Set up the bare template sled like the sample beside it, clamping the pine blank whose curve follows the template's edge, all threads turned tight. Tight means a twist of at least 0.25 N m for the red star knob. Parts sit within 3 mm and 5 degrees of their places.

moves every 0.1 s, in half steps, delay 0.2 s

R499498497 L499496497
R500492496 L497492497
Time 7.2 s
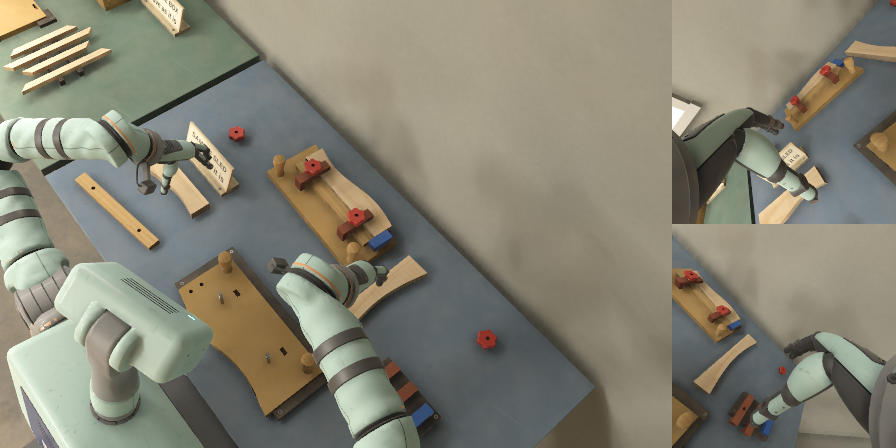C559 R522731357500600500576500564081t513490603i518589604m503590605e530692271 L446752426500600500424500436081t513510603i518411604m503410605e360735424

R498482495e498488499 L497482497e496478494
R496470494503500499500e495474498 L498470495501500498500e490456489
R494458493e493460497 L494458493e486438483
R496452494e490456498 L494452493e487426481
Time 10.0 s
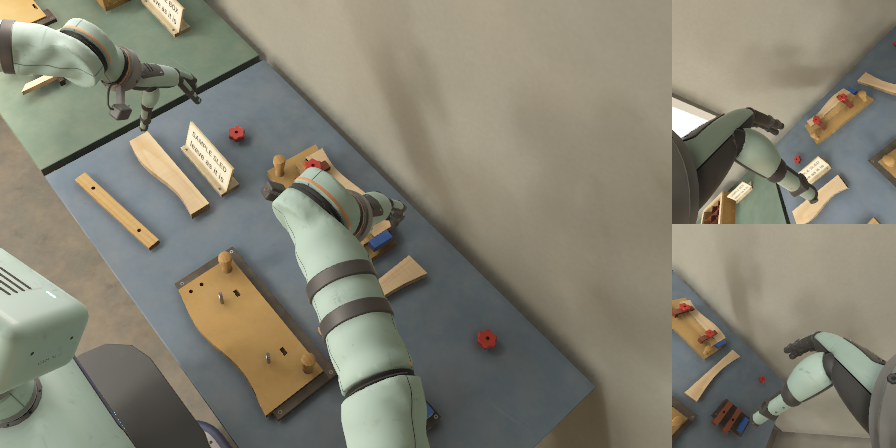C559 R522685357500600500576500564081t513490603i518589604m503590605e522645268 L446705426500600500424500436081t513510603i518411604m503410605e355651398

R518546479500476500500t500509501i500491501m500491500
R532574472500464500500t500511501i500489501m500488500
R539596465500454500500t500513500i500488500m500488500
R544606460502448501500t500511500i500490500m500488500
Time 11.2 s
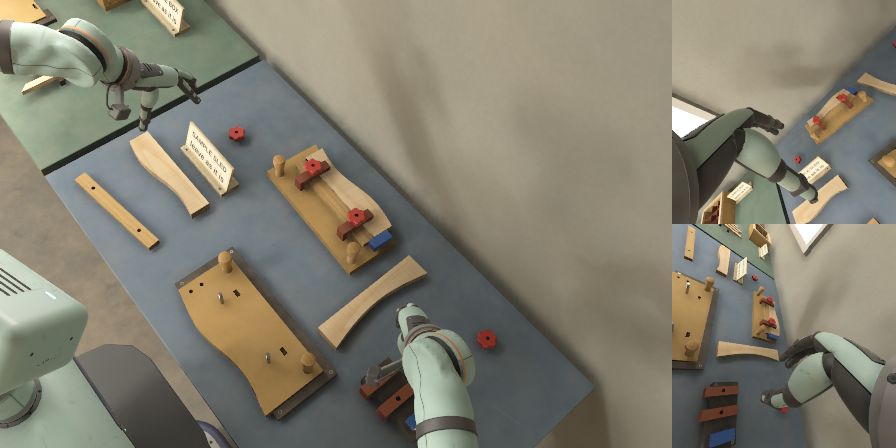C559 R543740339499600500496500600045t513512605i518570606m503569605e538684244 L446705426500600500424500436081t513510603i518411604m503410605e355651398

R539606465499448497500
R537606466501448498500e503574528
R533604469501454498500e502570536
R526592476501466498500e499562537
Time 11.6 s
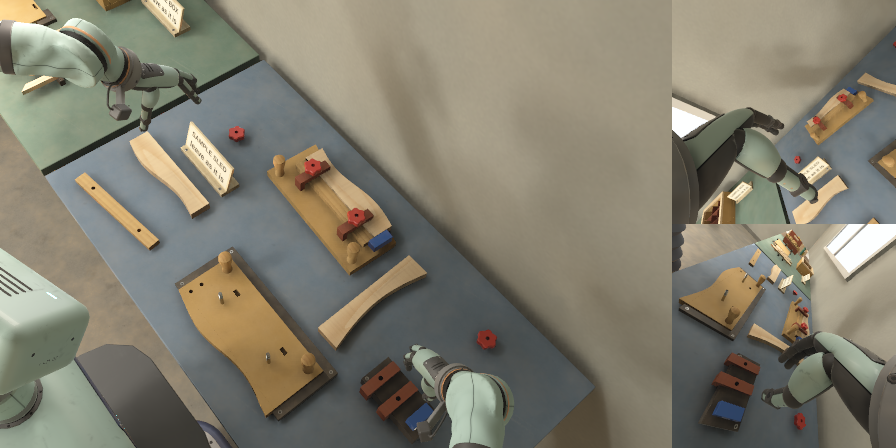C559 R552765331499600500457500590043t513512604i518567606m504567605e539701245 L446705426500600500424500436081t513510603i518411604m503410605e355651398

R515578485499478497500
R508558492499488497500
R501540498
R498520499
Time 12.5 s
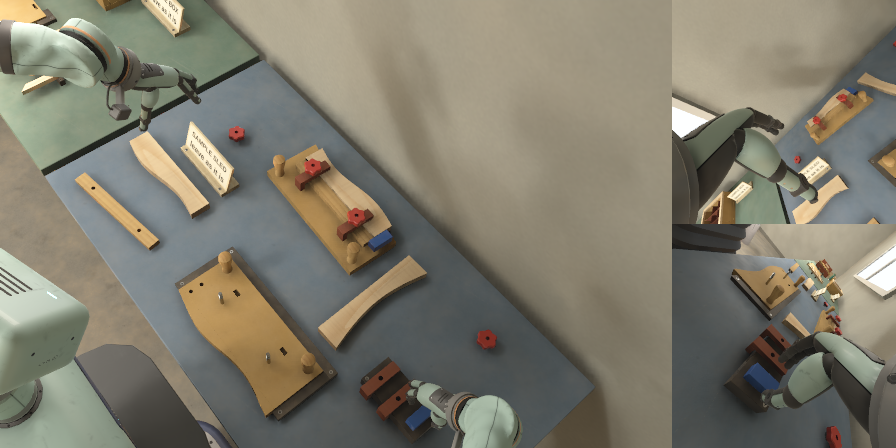C559 R558790327500600500437500578043t513511604i518567606m504567605e538718254 L446705426500600500424500436081t513510603i518411604m503410605e355651398

hold
R496494498
R496492498
hold
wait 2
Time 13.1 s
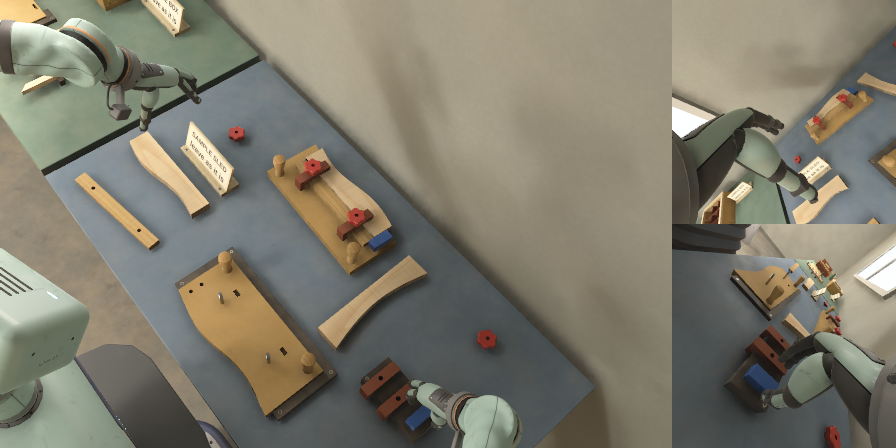C559 R558789327500600500437500578043t513511604i518567606m504567605e538718254 L446705426500600500424500436081t513510603i518411604m503410605e355651398

R498506499t500505500i500495500m500495500
R496516498
R496520500i500495500m500495500
R497522501t500504500i500494500m500495500
R497524501t500504500i500494500m500495500
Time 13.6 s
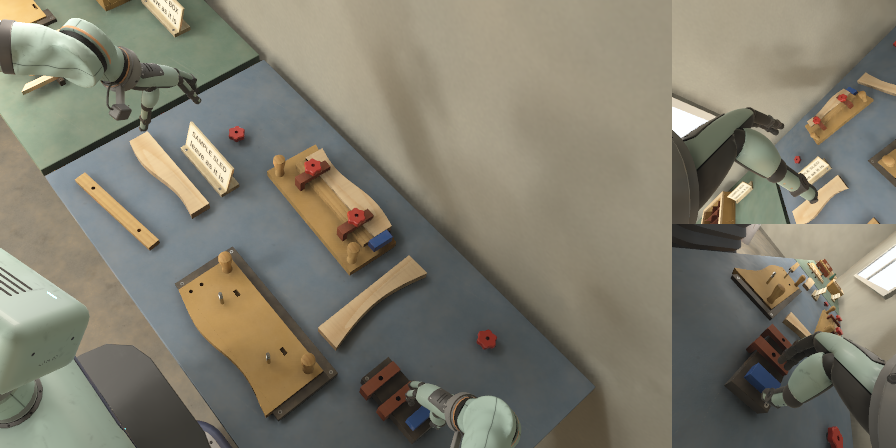C559 R557792327500600500437500578036t513515604i518563606m504563605e538720255 L446705426500600500424500436081t513510603i518411604m503410605e355651398

R498524499t500504500i500494500m500495500
R498518499t500504500i500494500m500495500
R498512499t500504500i500494500m500495500
Rt500504500i500494500m500495500
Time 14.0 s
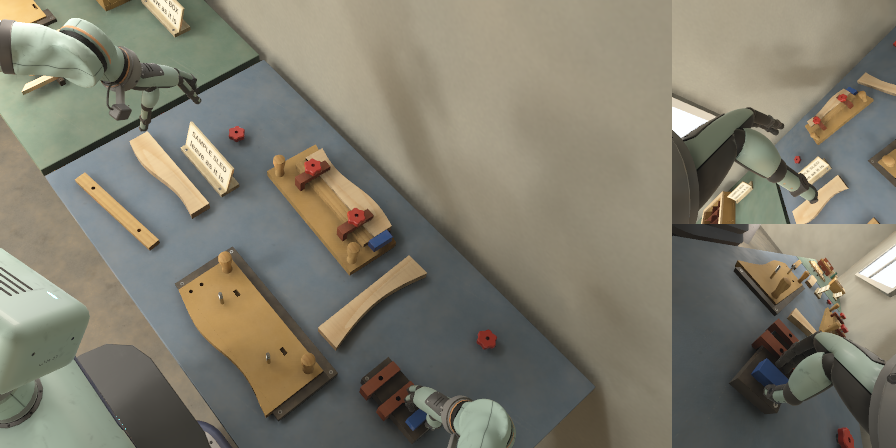C559 R557797327500600500437500578026t513519605i518557606m504558605e537724257 L446705426500600500424500436081t513510603i518411604m503410605e355651398

Rt500505500i500494500m500495500
Rt499500500i500499500m500497500
Rt500507498i500494498m500498499
Rt501515496i499490496m500496498
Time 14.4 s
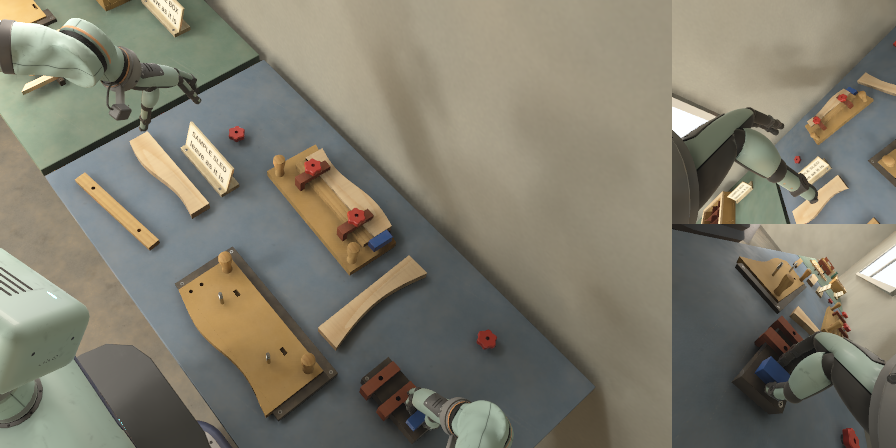C559 R557799327500600500437500578019t513521605i518553606m504553606e537724257 L446705426500600500424500436081t513510603i518411604m503410605e355651398

Rt502521493i499486494m500494497
Ri499487495
Ri500486495m500493497
hold
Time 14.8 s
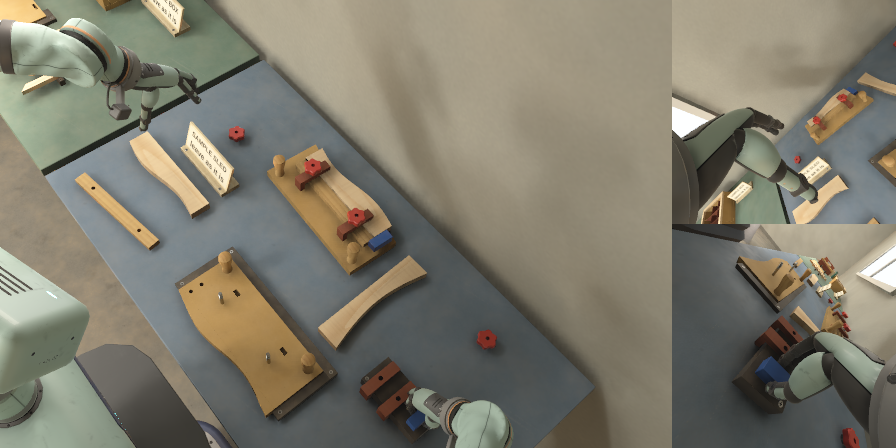C559 R557799327500600500437500578017t513523604i517552605m503552605e537724257 L446705426500600500424500436081t513510603i518411604m503410605e355651398

hold
R499486497
R499472497
R499456497
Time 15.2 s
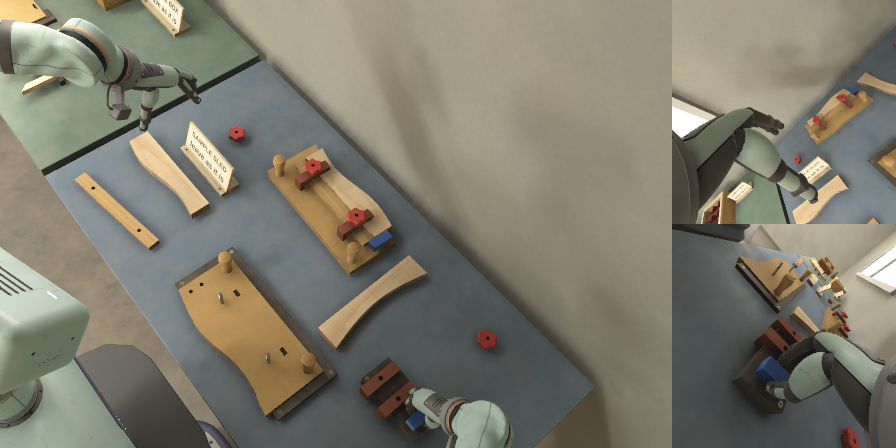C559 R557798327500600500437500578017t513523604i519552606m503552605e537724257 L446705426500600500424500436081t513510603i518411604m503410605e355651398

R499442497e510464487
R498428499e511454485
R498420499e507456484
R498430499e505464489
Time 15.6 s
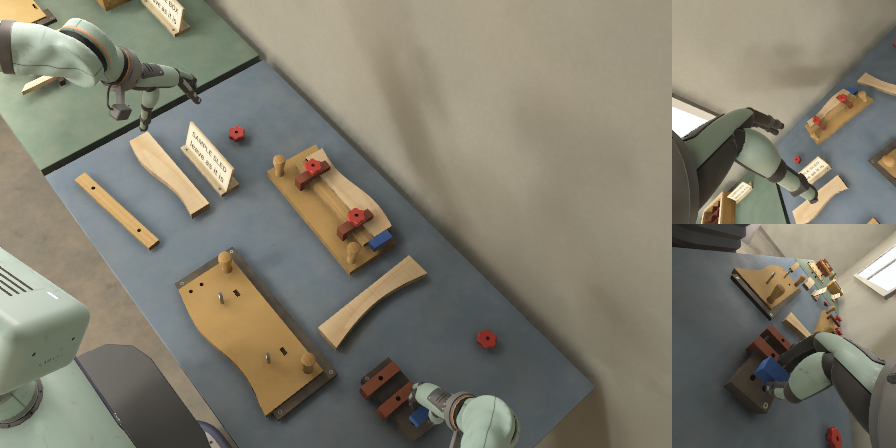C559 R557788327500600500437500578017t513523604i519551606m503552605e538719254 L446705426500600500424500436081t513510603i518411604m503410605e355651398

R498450499e503474493
R498474499e503488499
hold
hold
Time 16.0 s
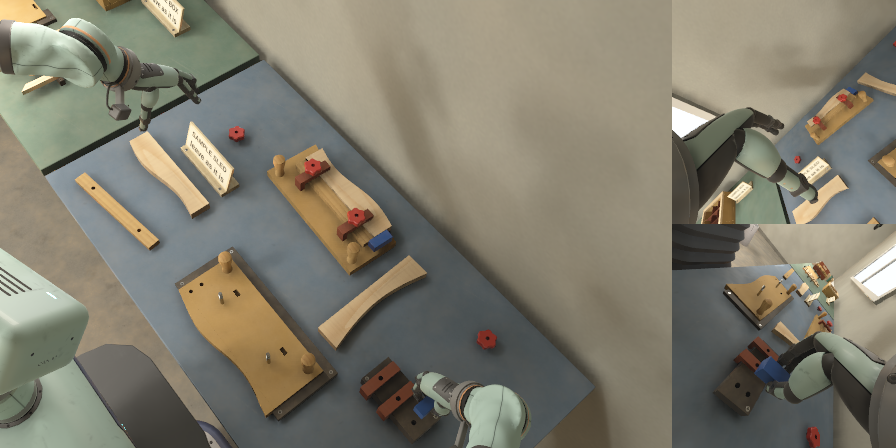C559 R557775327500600500437500578017t513523604i519551606m503552605e539710251 L446705426500600500424500436081t513510603i518411604m503410605e355651398

hold
hold
hold
B499504500
B497515499
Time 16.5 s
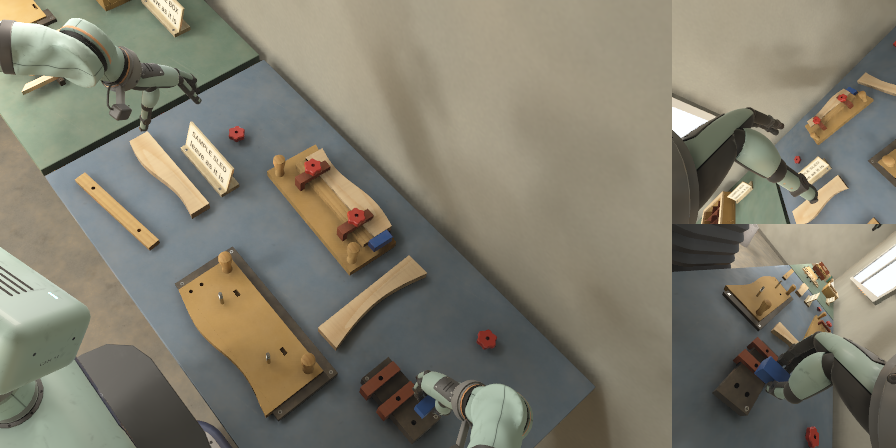C559 R557775327500600500437500578017t513523604i519551606m503552605e540710251 L446705426500600500424500436081t513510603i518411604m503410605e355651398

L493498501500500500500 B495529498
B492542497
L481502513 B490551497
B490555497
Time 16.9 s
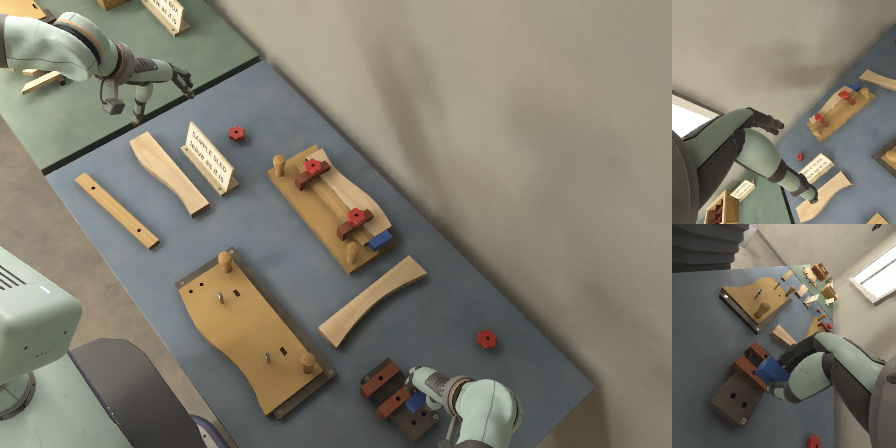C559 R550776333499600500437499578017t513523604i519551606m503552605e530710258 L439705432499600500423500436081t513510603i518411604m503410605e346652406

B491553497
R505500493 B491546497
B493535498
B496520499
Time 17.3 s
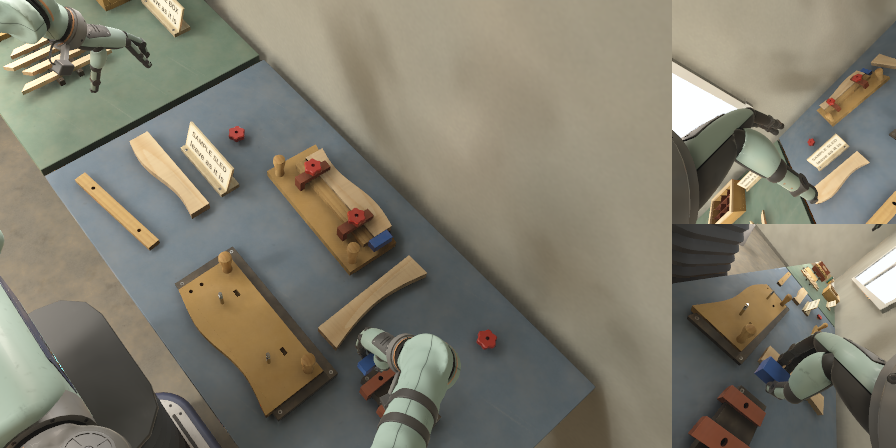C559 R531774347501600500438501578017t513523604i519551606m503552605e516710269 L421705448501600499423500437081t513510603i518411604m503410605e333651418

hold
hold
hold
hold
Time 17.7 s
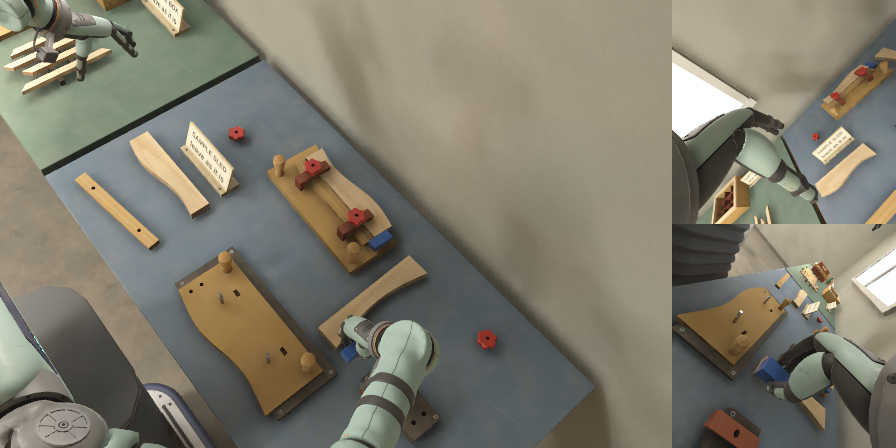C559 R527775351500600500438500579017t513523604i519551606m503552605e508710275 L417705451500600500422500437081t513510603i518411604m503410605e327650424

Rt502520494i498485494m501493497
hold
hold
hold
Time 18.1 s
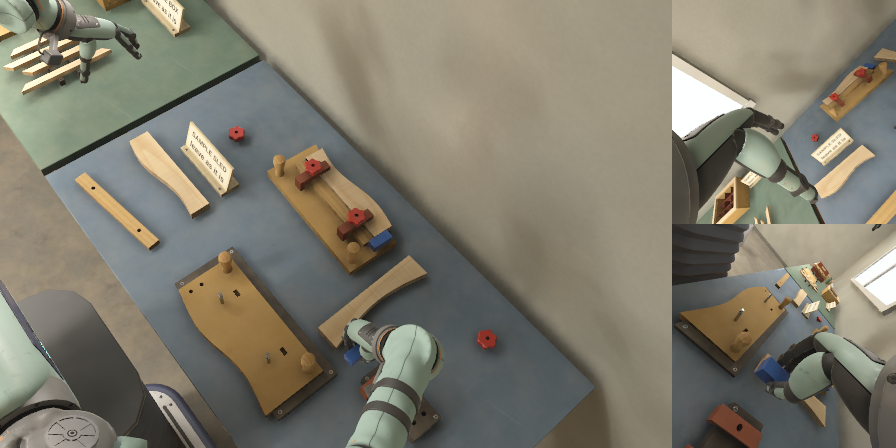C559 R527775350500600500438500579017t513522604i519551606m504552605e508710274 L417705451500600500422500437081t513510603i518411604m503410605e326651424

hold
hold
R484498506
R464496517
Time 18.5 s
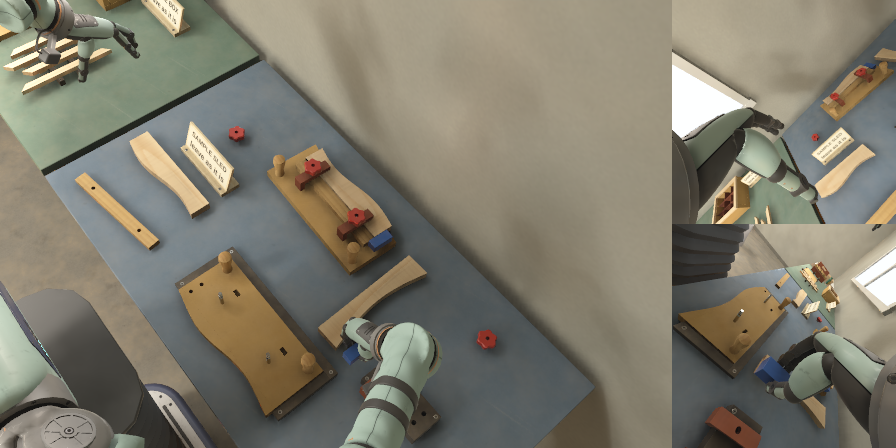C559 R527775351500600500438500579017t513522604i518551605m504552605e508710275 L417705451500600500422500437081t513510603i518411604m503410605e326651424

R447496527
R432496536
R415496544
R401496551500498500500
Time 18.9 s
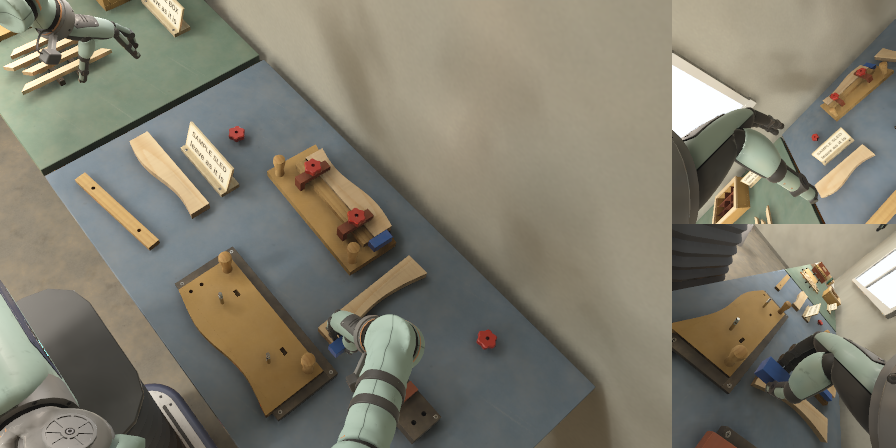C559 R518775355500600500438500579017t513522604i518551605m504552605e508710275 L417705451500600500422500437081t513510603i518411604m503410605e326651424

R395496554e504494535
R395498554e505494548
R395496554e502498555
R393496554502498501500e499502563
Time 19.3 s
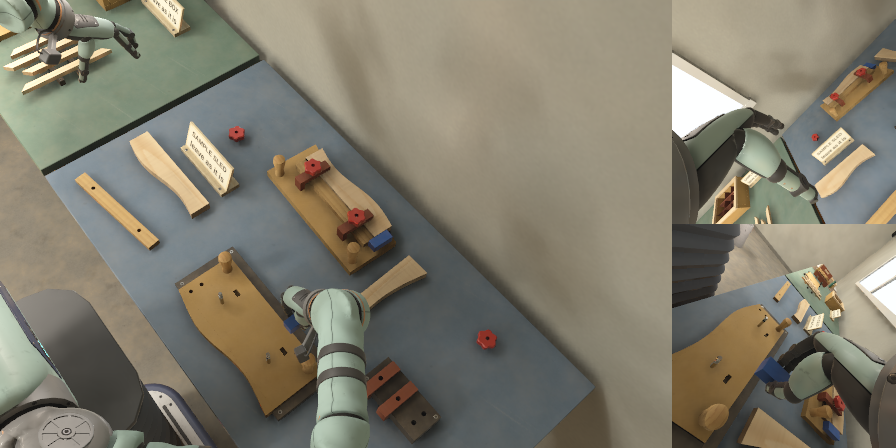C559 R497775367501600500438501578017t513522604i518551605m504552605e509709280 L417705451500600500422500437081t513510603i518411604m503410605e326651424

R395496554e496502568
R395498554e492502577
R395498554
R396502553
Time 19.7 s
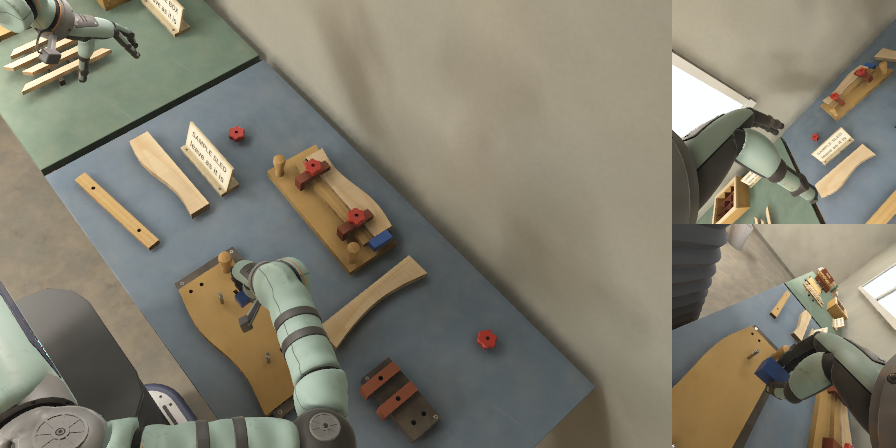C559 R473775379501600500437500578017t513522604i518551605m504552605e508709294 L417705451500600500422500437081t513510603i518411604m503410605e326651424

R404524550
R416546542502498501500
R446562524
R476568509
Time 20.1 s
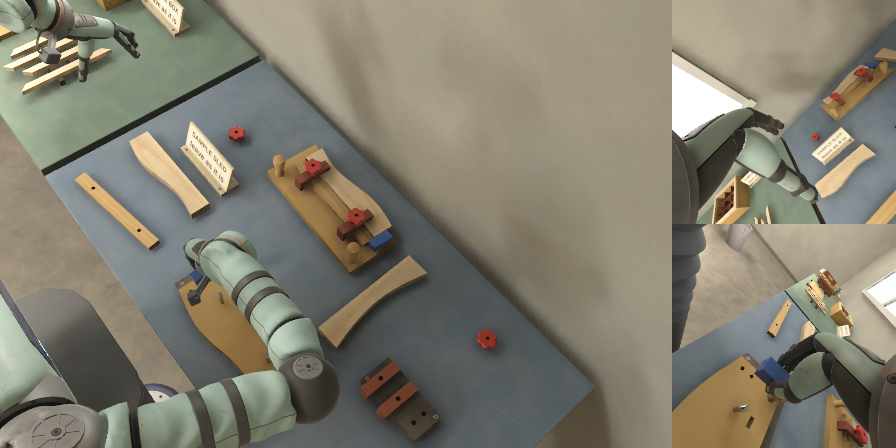C559 R449781393500600500436500577017t513522604i518551605m504552605e502714317 L417705451500600500422500437081t513510603i518411604m503410605e326651424

R494558499
R500542496t503520494i499486495
R502524496
R501512498
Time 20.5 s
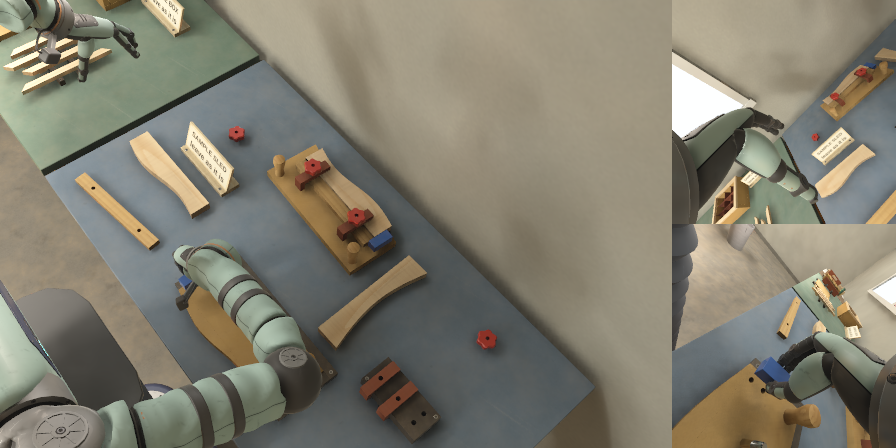C559 R446794394500600500436500577017t513522604i518551605m504552605e498724319 L417705451500600500422500437081t513510603i518411604m503410605e326651424

R501504498
R499500497
hold
hold
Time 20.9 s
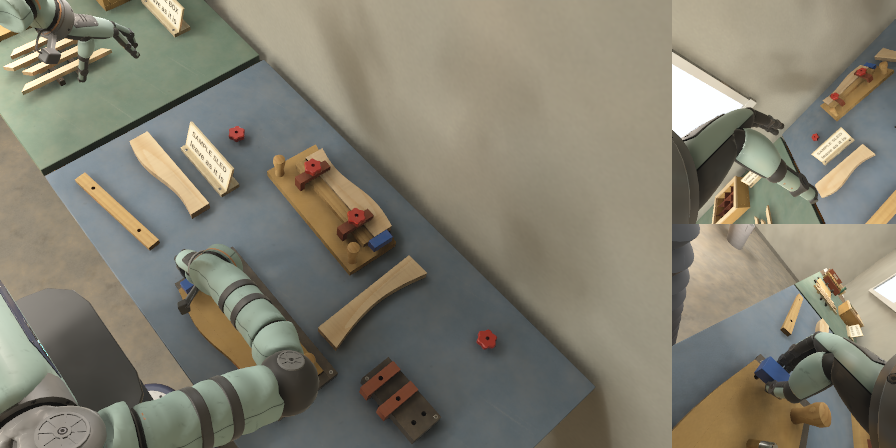C559 R446796394500600500436500577017t514522605i519551606m504552605e497725319 L417705451500600500422500437081t513510603i518411604m503410605e326651424

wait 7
R502498496
hold
hold
hold
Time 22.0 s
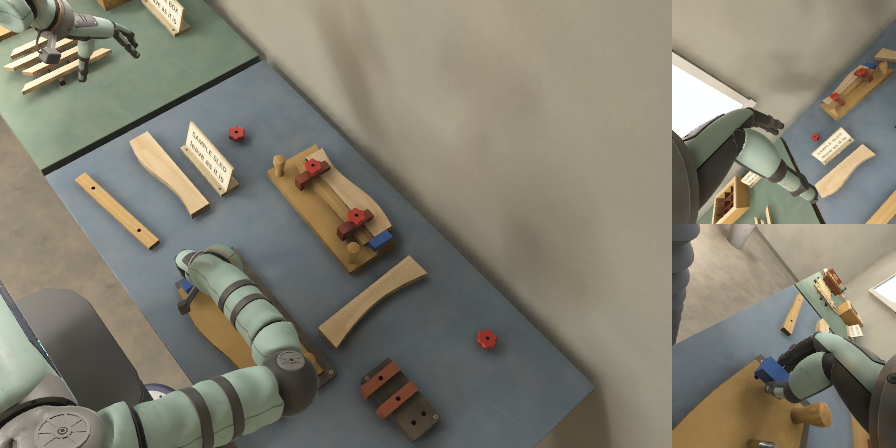C559 R447796394500600501436500577017t514522605i519551606m504552605e497725319 L417705451500600500422500437081t513510603i518411604m503410605e326651424

R499502497499502502500
R501508498
R501510498499502502500
R499508497
R499506497
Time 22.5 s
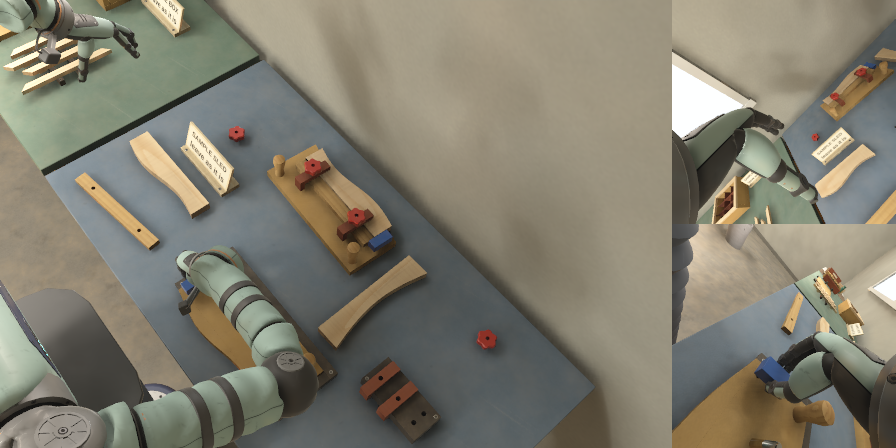C559 R447798394499600500437500578017t514522605i519551606m504552605e496727319 L417705451500600500422500437081t513510603i518411604m503410605e326651424

R499504497
hold
hold
hold
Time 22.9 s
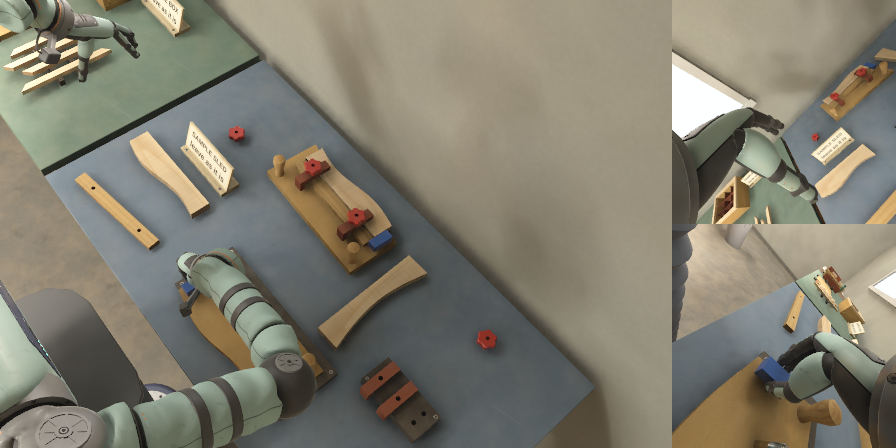C559 R446800394499600500437499578017t514522605i519551606m504552605e496727319 L417705451500600500422500437081t513510603i518411604m503410605e326651424

hold
hold
R501500498
R501504498502498501500
R499506497
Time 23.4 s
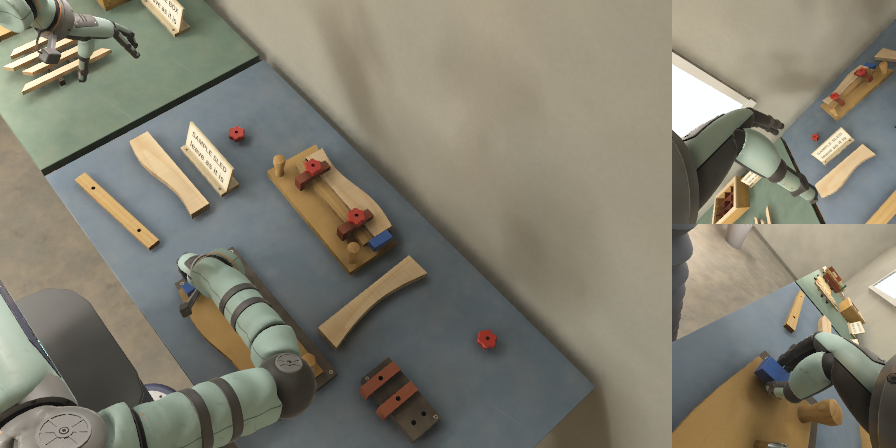C559 R447800394499600500437499578017t514522605i519551606m504552605e496728319 L417705451500600500422500437081t513510603i518411604m503410605e326651424

R499506497
R499504497
hold
R501498498
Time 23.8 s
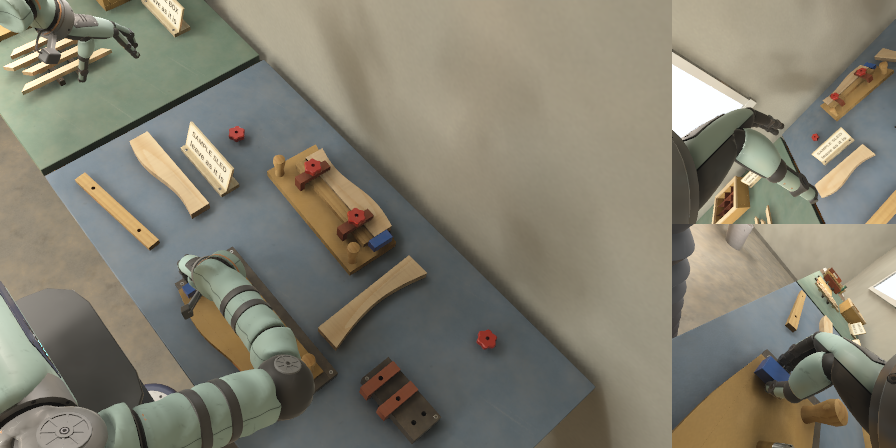C559 R447802394498600500437499577017t514522605i519551606m504552605e496729319 L417705451500600500422500437081t513510603i518411604m503410605e326651424

hold
Rt502521493m500494498
Rt501511497i499492497m500497499
Rt499500500i500499500m500499500
R499496497t500499500i500501500m500501500
Rt500498500i500502500m500502500
R501490498t500498500i500502500m500503500
R499478497t500498500i500503500m500503500
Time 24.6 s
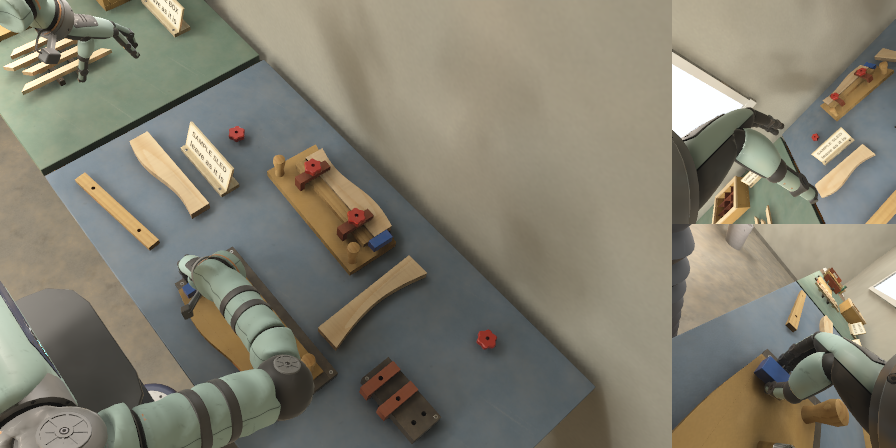C559 R446802394498600500437499577020t514520605i519552606m504553606e495729319 L417705451500600500422500437081t513510603i518411604m503410605e326651424

R499464497t500494500i500510500m500508500
R499452497t499496500i499509500
R499440497t499498500
R499426497499500502500m499503500
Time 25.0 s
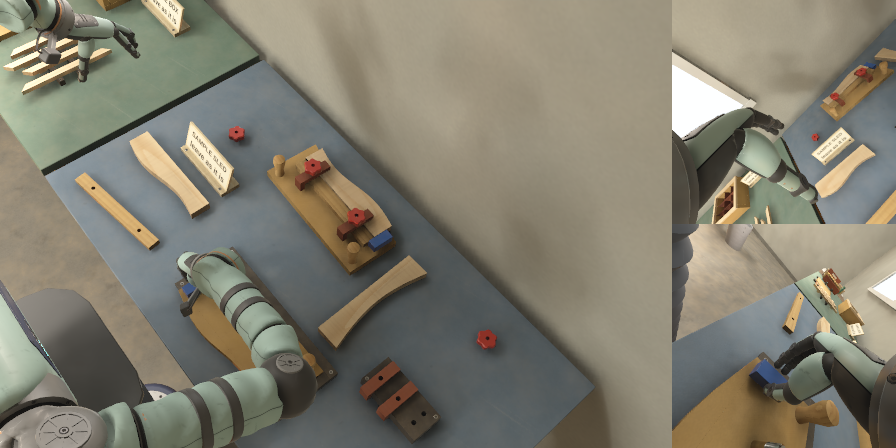C559 R447798394498600500437499577026t514518605i519557606m504557605e497726318 L417705451500600500422500437081t513510603i518411604m503410605e326651424

R502428496i500500499m499501500
R499442497
R499464497
R499482497
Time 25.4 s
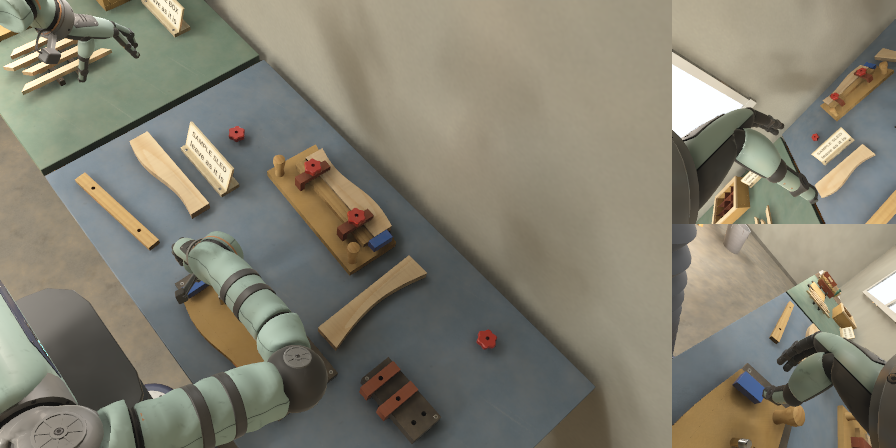C559 R447783394498600500437499577035t513516605i518563606m504563605e500717318 L417705451500600500422500437081t513510603i518411604m503410605e326651424

hold
hold
hold
B500496500
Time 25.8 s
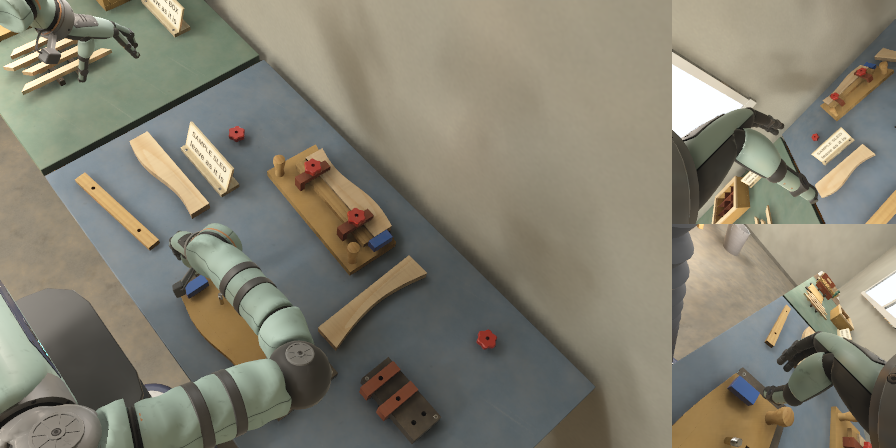C559 R447779394498600500437499577034t513516605i518563605m503563605e501714318 L417705451500600500422500437081t513510603i518411604m503410605e326651424

B500485500
B500471500
B500458501
B499448501
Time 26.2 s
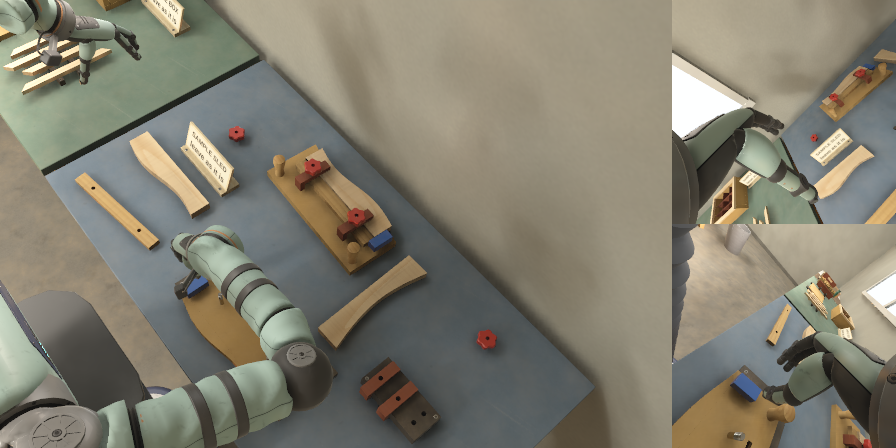C559 R448779392498600499437499577034t513516605i518563605m503563605e503714316 L418706450501600499422500437081t513510603i518411604m503410605e328651422

B499444500
B500447500
B500455500
B500466500
